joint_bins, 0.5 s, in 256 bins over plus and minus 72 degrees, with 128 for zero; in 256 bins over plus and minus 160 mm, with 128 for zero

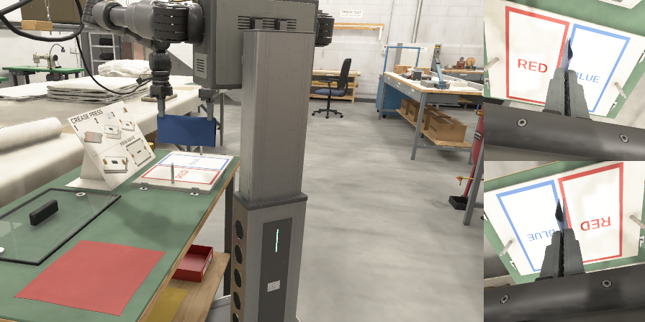R joints 94 -12 -107 113 -72 -4 159, 329 42 248, 0 1 -100, -82 57 0, 3. L joints 96 30 -114 117 -69 -4 50, 447 211 248, 0 0 -100, 82 -58 0, 3. Torso joints 927. Base. Camera -1067 554 553, 86 -41 -31, -42 -91 3

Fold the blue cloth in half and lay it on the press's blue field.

113 130 116 117 134 115 115 13 112 123 125 113 135 117 118 13 128 128 128 128
